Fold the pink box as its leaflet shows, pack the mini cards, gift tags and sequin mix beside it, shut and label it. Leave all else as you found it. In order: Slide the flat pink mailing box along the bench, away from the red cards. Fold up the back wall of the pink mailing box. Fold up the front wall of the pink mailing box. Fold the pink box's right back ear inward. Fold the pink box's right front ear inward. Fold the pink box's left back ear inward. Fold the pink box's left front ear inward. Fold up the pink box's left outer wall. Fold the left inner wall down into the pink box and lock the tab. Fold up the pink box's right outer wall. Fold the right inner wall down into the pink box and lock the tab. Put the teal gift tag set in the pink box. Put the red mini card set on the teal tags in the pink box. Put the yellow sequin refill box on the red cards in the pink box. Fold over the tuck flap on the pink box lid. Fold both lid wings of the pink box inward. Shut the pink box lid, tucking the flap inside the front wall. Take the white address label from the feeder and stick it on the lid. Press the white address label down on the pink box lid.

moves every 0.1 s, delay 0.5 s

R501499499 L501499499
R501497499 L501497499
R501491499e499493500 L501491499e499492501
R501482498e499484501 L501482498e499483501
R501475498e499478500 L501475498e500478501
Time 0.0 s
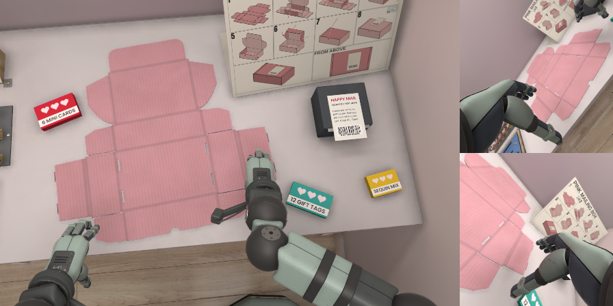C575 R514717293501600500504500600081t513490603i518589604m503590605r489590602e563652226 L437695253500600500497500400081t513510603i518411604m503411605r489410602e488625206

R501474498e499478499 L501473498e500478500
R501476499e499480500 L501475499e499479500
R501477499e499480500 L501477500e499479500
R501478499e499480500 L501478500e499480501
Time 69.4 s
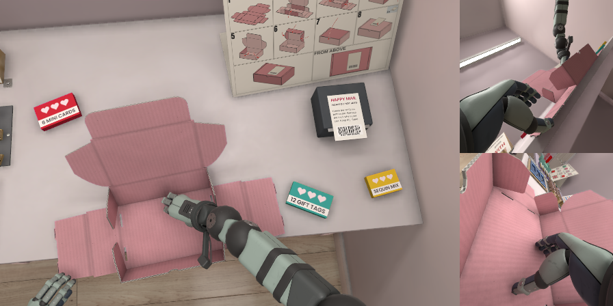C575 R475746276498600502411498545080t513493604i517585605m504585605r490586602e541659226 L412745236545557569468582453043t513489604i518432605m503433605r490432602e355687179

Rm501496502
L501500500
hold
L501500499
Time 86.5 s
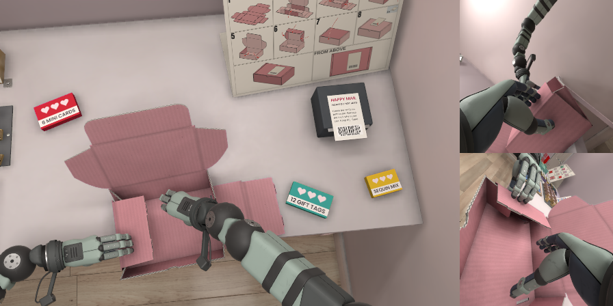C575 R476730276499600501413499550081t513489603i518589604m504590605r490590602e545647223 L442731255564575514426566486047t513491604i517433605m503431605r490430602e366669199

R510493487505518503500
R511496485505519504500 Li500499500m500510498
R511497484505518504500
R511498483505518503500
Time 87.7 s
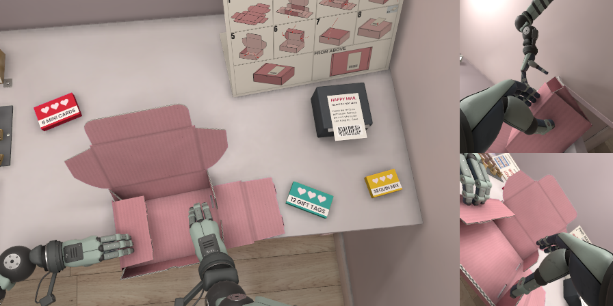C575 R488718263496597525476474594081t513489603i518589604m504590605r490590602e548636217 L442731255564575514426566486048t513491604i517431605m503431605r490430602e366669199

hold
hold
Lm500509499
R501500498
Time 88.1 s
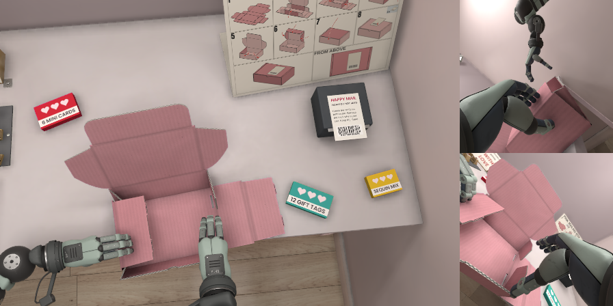C575 R490717259497595531491469595081t513489603i518589604m504590605r490590602e539633218 L442731255564575514426566486048t513491604i517431605m503431605r490430602e366669199

R502500498
hold
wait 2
Rt500499500i500502499
Rt500495498i500507497m500504499r500502499
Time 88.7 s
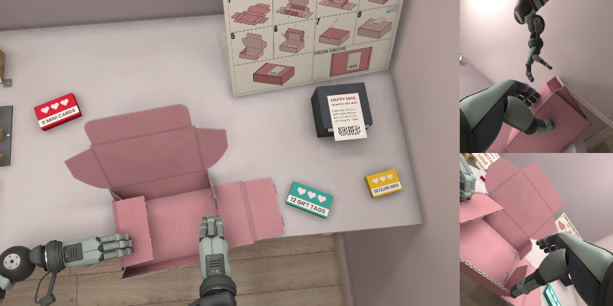C575 R491718258498595530492469595081t513489603i518589604m504590605r490590602e539633218 L442731255564575514426566486048t513491604i517431605m503431605r490430602e366669199

Rt498487493i500515492m500511494r500508496 Lm501509499
Rt499483489i500515490m500516490r500515491
Rt500485488i500514489m500516488r500516489
Ri500509492r500510492
Rm500506495r500507494 Lm500508499
Rt500498498r500505496
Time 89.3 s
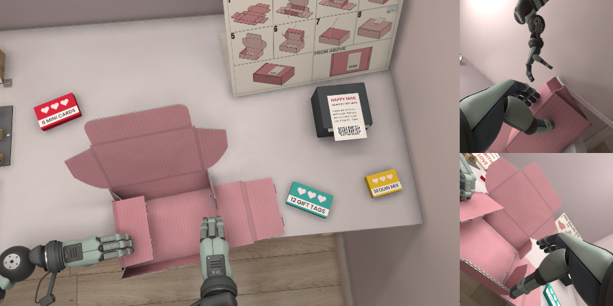C575 R491718258498595530492469595081t513486602i518593602m504592604r490591602e539633218 L442731255564575514426566486048t513491604i517431605m503431605r490430602e366669199

hold
R502507502
R506519508r500500499
R507529510
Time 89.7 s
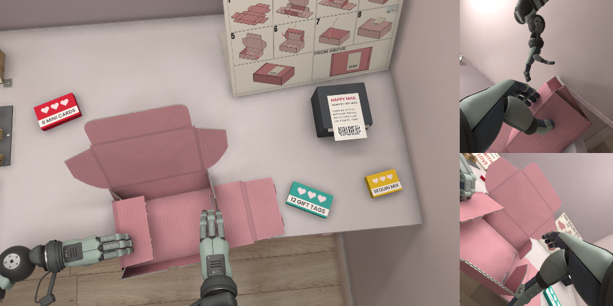C575 R491718258498595530492469595081t513470590i518609591m504609592r489607591e539633218 L442731255564575514426566485048t513491604i517431605m504431605r490430602e366669199

R505534507
R501527506
R498513512499500500500
R497502515498501500500
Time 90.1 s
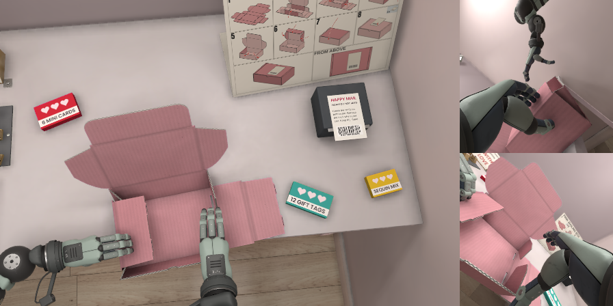C575 R491720259498595531492469595081t513469589i518610590m504610591r489611588e540636219 L441731255564575514426566485048t513491604i517431605m503430605r490430602e366669199

R498499512498501500500 Lm500508499
R498499509497501500500
R499501509496501500500 Lm500506500
R499502506495501500500t501500500 Lm500505500
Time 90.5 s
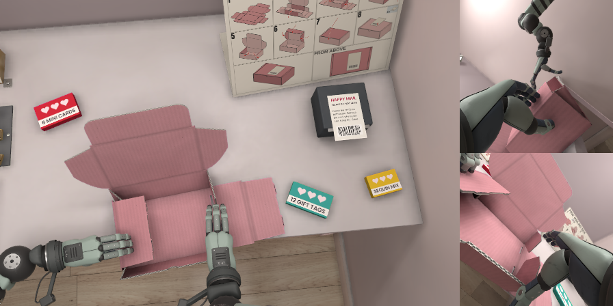C575 R493732263498595530492470595081t513469589i518610590m504610591r489611587e541644223 L442731255564575514426566485048t513491604i517431605m504430605r490430602e366669199

R500504502493500500500
R501505500492500500500t502500500e504503500 Lm500503500
R501505500493500500500e504505501
R500504499495500500500t501500500i500495503m500496503r500497503 Lm501502500
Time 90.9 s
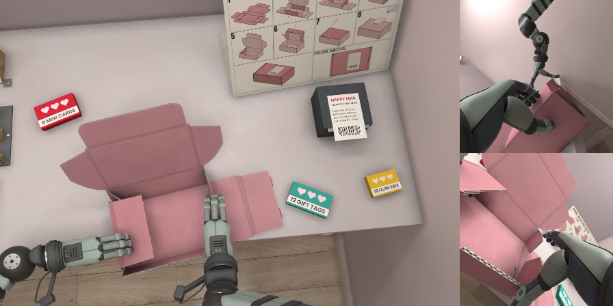C575 R492732268499597526493474596081t512469589i518610590m504610591r489611587e541644223 L441731255564576514426565485046t513491604i517431605m503433605r490430602e366669199

Ri500492506m500490507r500493506
R501504498498500499500i500489508m500486510r500490508 Lm501501500
Ri500489508m501487510r500489508 Lm501500501
R501505497i500489507m501488508r500489508 Lm501499501
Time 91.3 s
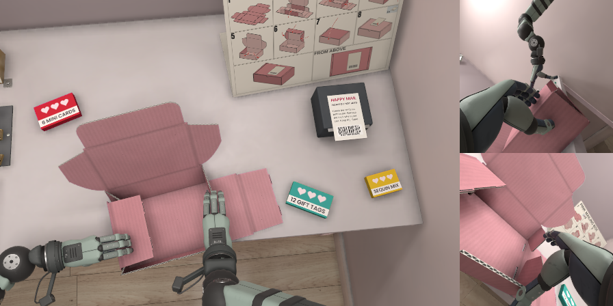C575 R492733269499599517493483598081t512469589i518610590m504611591r489611587e542644222 L441731255564576514426566485046t513491604i517431605m503433605r490430602e366669199

Ri500494504m501489507r500490506 Lm500499501
R501505498i500495503m501496503r500495503 Lm500499500
R501504498i500497502m501497503r500497502 Lm500499500
R501504497t500501501i500499500m501502500r500498501 Lm500498500
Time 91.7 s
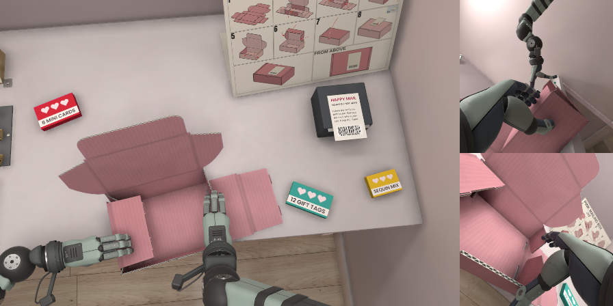C575 R492734269499599514493486599081t513469589i518601597m502605595r489603594e542644222 L441732255564576513426565485046t513491604i517431605m503434605r490430602e366669199

Rt500506505i500496501m501499501r500499500
R502505497t500507505i500496501m501498501
Rt500506504i500496501r500497501
R502505497t500502501i500499500
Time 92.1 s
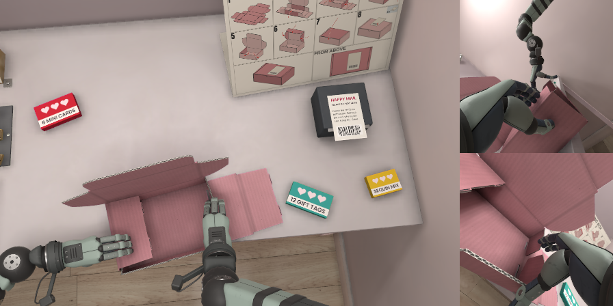C575 R492734269499599514493486599081t513469589i517593602m503594602r489593601e542644223 L441732255564576513426565485047t513491604i517431605m504432605r490430602e366669199

R502505497
Rt500504503i500498502m500494503r500496500 Lm499500501
R502506497
Rt500504503i500498501m500493503r500504499
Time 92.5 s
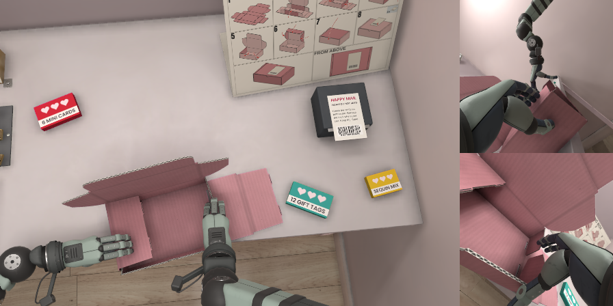C575 R492734268499599514493486599081t513473593i517589604m503595602r490592601e542644223 L441732255564576513426565485048t513491604i517431605m504430605r490430602e366670199

R502506496t500505503i500498501m500492503
R502507496497500500500t500505503i500498500
R502506497t500506503m500493502
Rt500506502i500499500 Lm500501499
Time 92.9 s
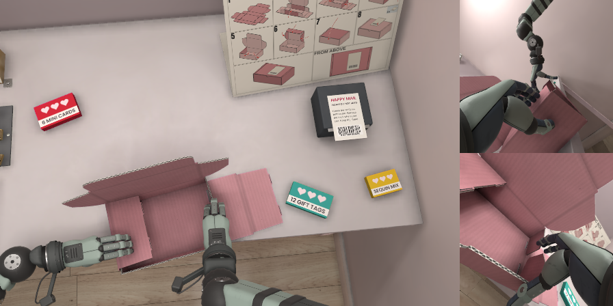C575 R492734268499599515493485599081t513476595i517588604m503596602r490587602e542644223 L441732255564576513426565485048t513491604i517431605m503430606r490430602e366670199

Rt500507502i500499500m500497501
R501500500500500500500t500508503i500498501
R500496500t500508503i500497501m500499501
Rt500507502i500490501m500493501r500488501 Lm500502500
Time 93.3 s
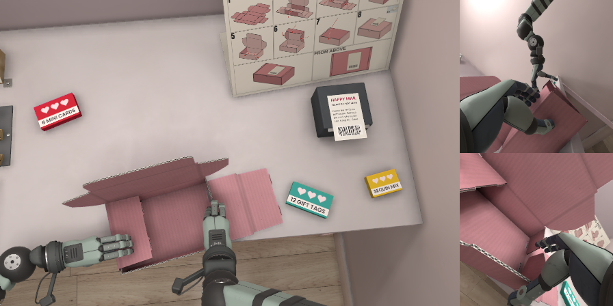C575 R492735267499599515493485599081t513482599i517584606m503590604r490591601e542644223 L441732255564576513426565485048t513491604i517431605m503430606r490430602e366670200

Rt500506502 Li500500501
Rt500512503i500483498m500485499r500487500
Rt500517504i500485498m500486499r500490500 Lm501502500
R501501499t501517503i500488498m500488499r500489500 L501499498
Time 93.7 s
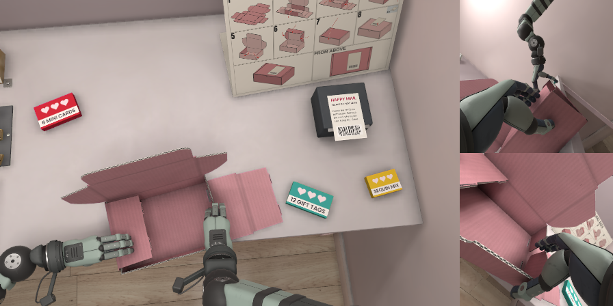C575 R492735267499599514493486599081t513489601i517583606m503587605r490592601e542645223 L441732255564576513426565485048t513491604i517431605m503430605r490430602e366670199

R502503497499500500500t501511501i500493499m500492500r500489500 L501499496
R502504497t500501499i500499500m500496500r500488500 L501499497500500501500i501500499
R501502497499500500500t500496499i500502500r500491500
R501501498t500494498r500493500
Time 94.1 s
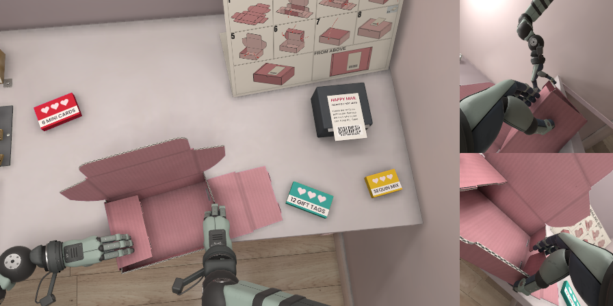C575 R492735267499599514493486599059t512499605i517567606m503575605r489578602e542644223 L441732255564576513426565485048t513491604i517430606m503430605r490430602e366669199

R501501498t500482497i501523501m500520501r500520500
R501501498t500496498i500516500m500514500r501515500
R501500498t500496499i500515499m500516499r501516499
Rt500498500i500508499m500512498r502515497
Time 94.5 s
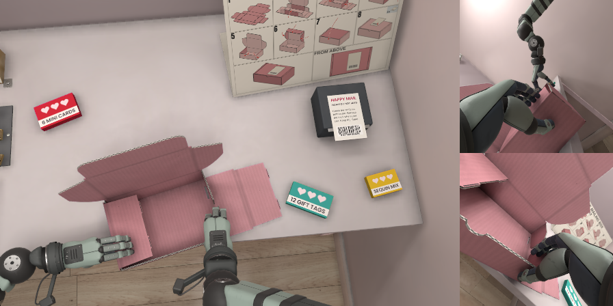C575 R492736267499599513493487599040t513509606i517559605m503565605r489565602e542645223 L441732254563576513425565485048t513491604i518431605m504430605r490430602e366669199

Rt500492500i500510500m500515498r502515497 Lm499501500
Rt500490498i500509499m500516497r502516496
Rt500492498i500507498m500512497r501513496
Rm499507498r500510497
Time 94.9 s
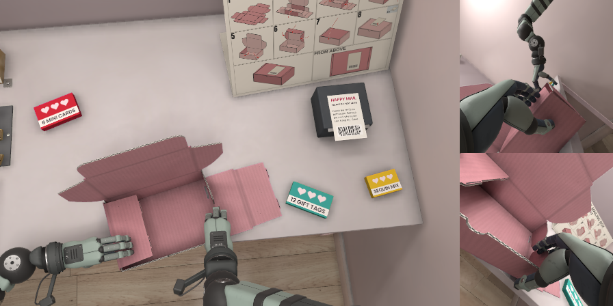C575 R493736266499599513493487599066t513499604i518576606m503579606r489577603e542645223 L441732254563576513425565485048t513491604i518430605m504431605r490430602e366669199

Rm499502499r500505499
R501500498m499499501r500500501
Rm499497501 Lm501502500
R501500498m499496502r500497502
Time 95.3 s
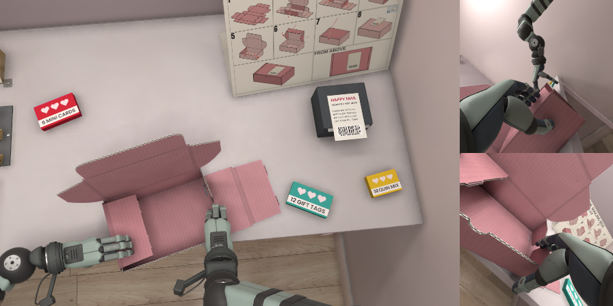C575 R493736266499599513493487599081t513491603i518588605m504596603r490595599e543645223 L441732254563576513425565485048t513491604i518430605m503430605r490430602e366669199

R501500498m499495502r500496502
Rm499495501r500495502
Rm500495501r500495502
Rm500495501r500495501
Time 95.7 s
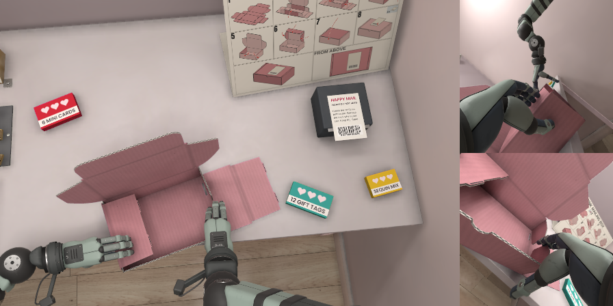C575 R493736266499599513493487599081t512488603i518591603m504600602r490602598e543645223 L441732254563576513425565485048t513491604i518430605m503430605r490430602e366669199

Rr500495501
Rr500495501
Rr500495501
hold
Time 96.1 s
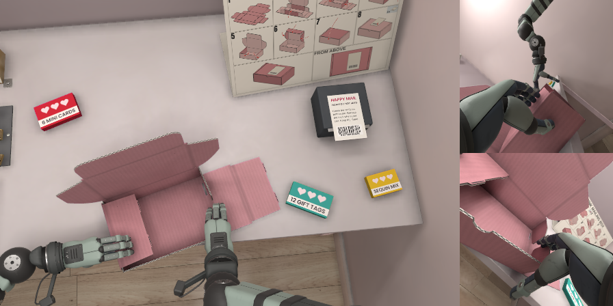C575 R493736266499599513493487599081t512487602i518591603m503594604r489597600e543645223 L441732254563576513425565485048t513491604i518430605m503430605r490430602e366669199

Rr501498500
hold
R501499498
Rr501501500
hold
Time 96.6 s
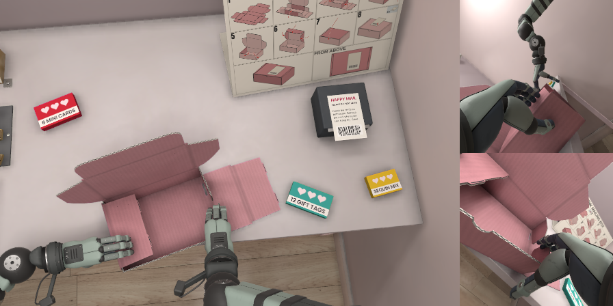C575 R493736266499599513493487599081t512488603i518591603m503590605r489589602e543645223 L441732254563576513425565485048t513491604i518430605m503430605r490430602e366669199

Rr501501500
R500498500m499500499r501501500
R500493501m499501499r501501500
R499485503t500502501i500499501m500500501r500500501
R498471503t500504501m500500501
R497463503500499500500t500511503i500495502m500497501r500495500
R493472503499492500500t500525504i500487504m500492501
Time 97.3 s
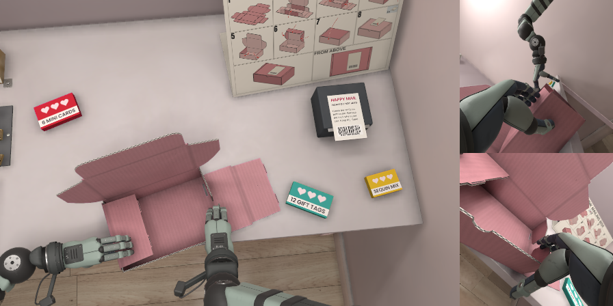C575 R493736265499599513493487599081t512488603i518591603m503590605r490590602e543645223 L441732254563576513425565485048t513491604i518430605m504430605r490430602e366669199

R489487505499485499500t500501500i500499500m500499500r500499500
R488495508499482499500t500495499i500500499m500498500r500499500 L502500499500500500500
R487498509498481499500
R487499508498481499500t500495499r500499500
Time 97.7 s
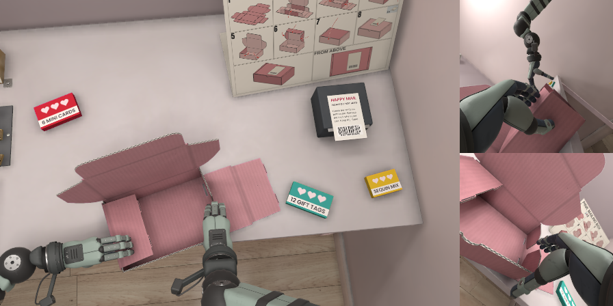C575 R492726267499599513493487599081t512491604i518589604m503590605r490589602e543638220 L441732254563576513425565485048t513491604i518430605m504431605r490430602e366669199

R486500508499481499500e504510503 Lm499500499
R487501508499481499500e502510504
R488502508499482499500e498510505 Lm499500500
R488504508499482499500
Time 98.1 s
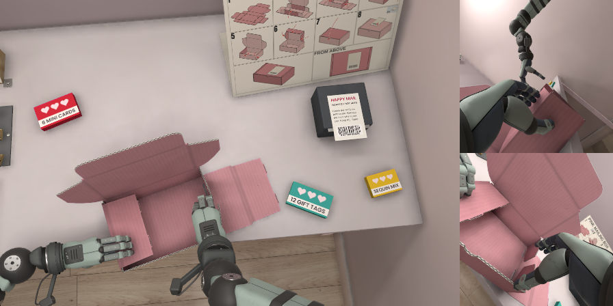C575 R486722270498600510469490594077t512495605i517583606m503586605r490586602e548638218 L442732254563576513425565485048t513491604i518430605m504431605r490430602e366669199

R488506507499481499500
R490509506499481499500
R493512505499482499500 Lm501501500
R495514504498482499500
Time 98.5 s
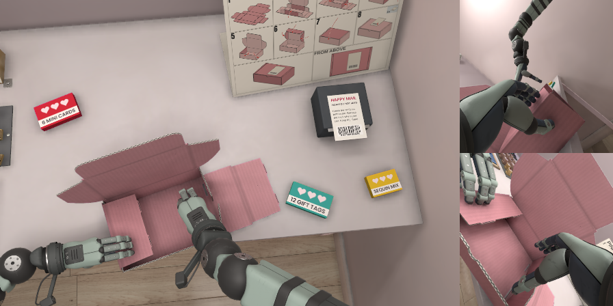C575 R480723274498600507444493582078t512493604i517582606m503586605r490586602e548641220 L442732254563576513425565485048t513491604i518430605m503431604r490430602e366669199

R497515503498481499500
R498516501499481499500
R499516500499482499500 Lm500501501
R499516500499486499500
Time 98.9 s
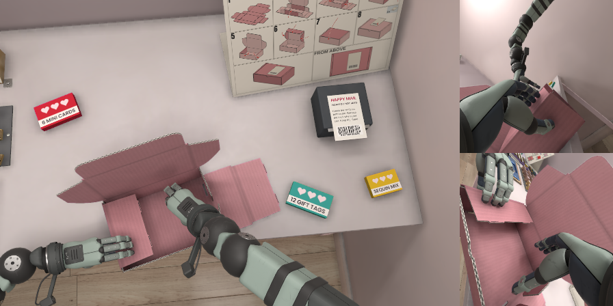C575 R476726277498600505425495566078t512493604i517582606m503586605r490586602e546644221 L442732254563576513425565485048t513491604i518430605m503430605r490430602e366669199

R499516501499490499500
R500516501
R500515501500498500500
R500517499
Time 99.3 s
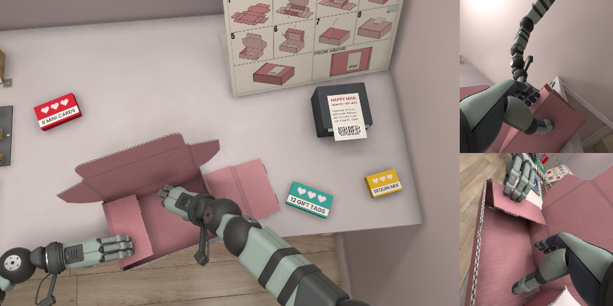C575 R474734278499600501409499540078t512493604i517582606m503586605r490586602e541651225 L442732254563576513425565485048t513491604i518430605m503430605r490430602e366669199

R500518499
R501516499
R501512499
R502510498m500501500
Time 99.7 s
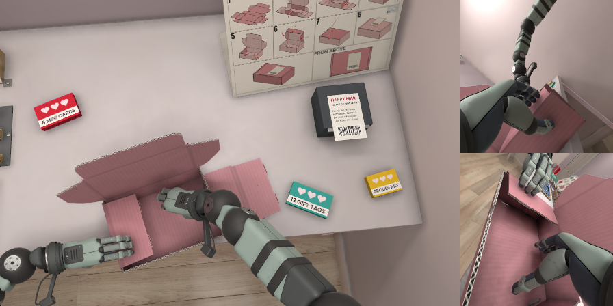C575 R474741279500600500405500531078t512493604i517582606m503586605r490586602e537656227 L441732254563576513425565485048t513491604i518430605m503431606r490430602e366669199

Ri500504499 Lm500501499
Ri500505498m500502501
hold
L501500501500499500500
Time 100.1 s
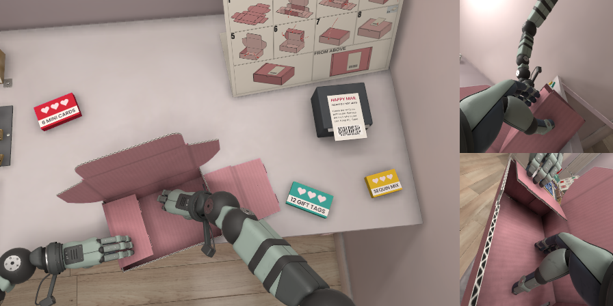C575 R473746279499600501405499531078t512493604i517582606m504585605r490586602e536660227 L442731254563576513425565485048t513491604i518430605m503430606r490430602e366669199

R503509498i501504498 L502501500499494502500m500501500
R503510498i501504498 L503502499499489503500
R503511498i501504497m499503501 L503503499499486504500
L503504499498487505500
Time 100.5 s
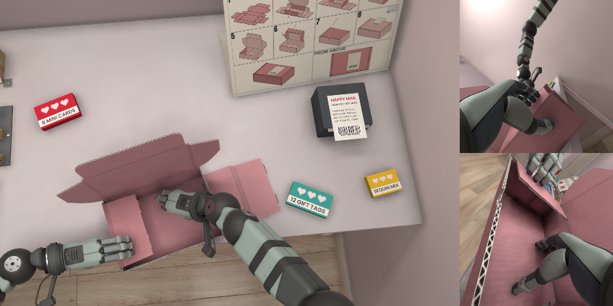C575 R473746279499600501405498531079t512492604i517584606m504584604r490586602e536660227 L442732254563576513425565485048t513491604i518430605m503430605r490430602e366669199

R502512498t500502501i500502499m499504502 L502506503497497507500
Ri500500501 L501506507497507508500
Ri499498502m498505502 L500505506498508506500
R503512498t500503501i499502499m499503501 Li499501500
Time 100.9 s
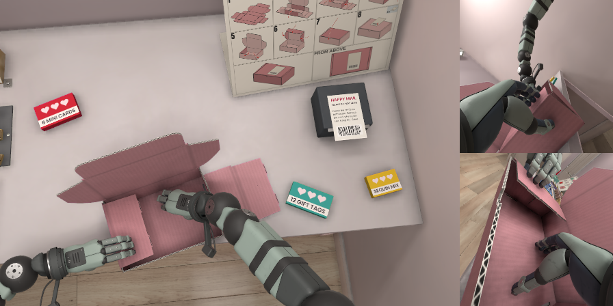C575 R473746279498600502405498531080t513492604i518586605m504584605r490586602e536660227 L442732254559578521426562474048t513491604i518430605m504430605r490430602e364667197

Rt500512503i499497501m499499501 Li499501501
Rt500516503i500495501m499497500
Rt500511502i500497500m499498500 Lt500498500m500501500r500502500
Rt500509502i500501500m499499501 L500503501498500504500t500495500i500503500r500505500
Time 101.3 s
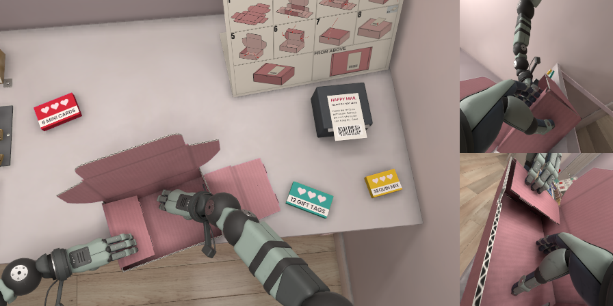C575 R473746279498600502405497531081t513492604i518588605m504584605r490586602e536661227 L443734255551584517420554474049t513491604i518430605m504430605r490430602e367663200

Rt500506501 L500505500497500508500t500492500i500505500m500502500
Rt500505501i500502500m499500501 L500506500497500510500
Rt500504501i500501500 L499506500496500510500t500494500i500505500m500503500r500501500
Rt500503501i500502500 L499506500496500510500t500496499i500506499m500504500r500501500
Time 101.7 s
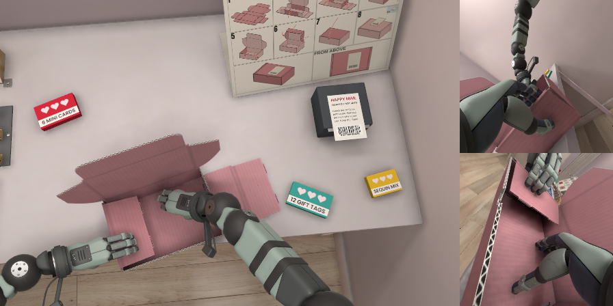C575 R473746279499600502405498531078t513494605i517583606m504584604r490586602e536660227 L442734255551584517420554475049t513491604i517429606m503429605r490430602e367663200

Rt500503501 L498507499496499510500t500496499i500506499m500504500
Rm499501501 L498507499497499509500i500506500m500504500
Rt500502501 L498507499497500509500r500501500
Ri500501500 L498506499497500508500t500499500i500504500
